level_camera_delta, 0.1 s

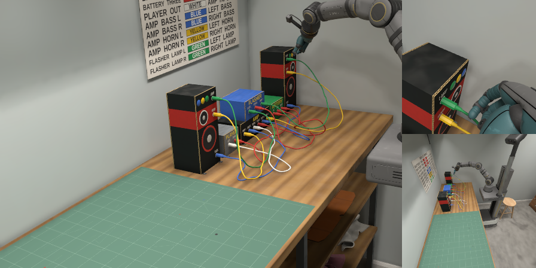R 340 409 1875, -48 86 15, 52 14 84, 13, tips 14 21 90, 14 58 92, 6 36 59. Base. Camera 664, -3 35 93, 100 7 0

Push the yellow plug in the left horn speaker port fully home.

R479501434483488508505t500497501i500503500m500500503 B500500500
